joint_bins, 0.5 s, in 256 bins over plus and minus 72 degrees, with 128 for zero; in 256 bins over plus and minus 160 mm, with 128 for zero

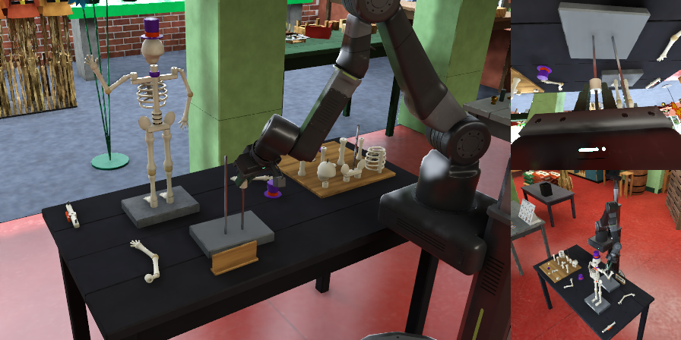R joints -67 46 106 -75 34 131, 385 421 186, 60 3 -80, -5 100 0, 20. Torso joints 524. Base. Camera -631 1096 814, 74 -52 -44, -56 -83 3

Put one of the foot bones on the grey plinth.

133 148 127 93 125 164 0 128 128 128 128
